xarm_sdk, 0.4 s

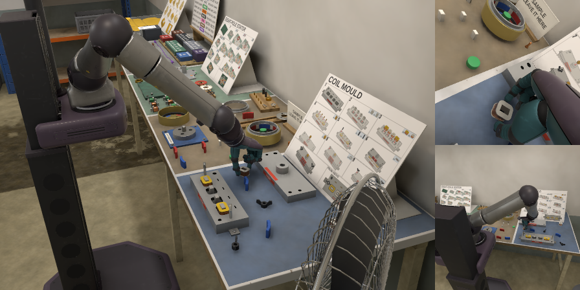R 463 -260 23, -1 0 -100, 87 49 -1, 23, tips 15 21 124, 15 73 125, 6 44 74, -10 40 66, -21 39 60. Base. Camera 46 -1335 706, 26 85 -46, 95 -32 -4
arm.set_servo_cartesian([463.1, -259.7, 23.0, -179.7, -0.1, 119.1])
arm.set_gripper_position(200)
arm.move_thumb(15.2, 20.8, 123.9)
arm.move_index(15.3, 73.1, 125.4)
arm.move_middle(6.2, 43.6, 73.8)
arm.move_ring(-9.8, 40.1, 66.0)
arm.move_little(-20.9, 38.7, 59.8)
base.move(0.0, 0.0, 0.0)

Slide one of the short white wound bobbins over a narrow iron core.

arm.set_servo_cartesian([463.1, -260.1, 22.7, -179.7, 0.0, 119.0])
arm.set_gripper_position(144)
arm.move_thumb(15.2, 24.8, 123.9)
arm.move_index(15.3, 68.1, 125.4)
arm.move_middle(6.1, 43.1, 74.2)
arm.move_ring(-9.9, 40.0, 65.9)
arm.move_little(-20.6, 38.6, 59.9)
base.move(0.0, 0.1, 0.0)
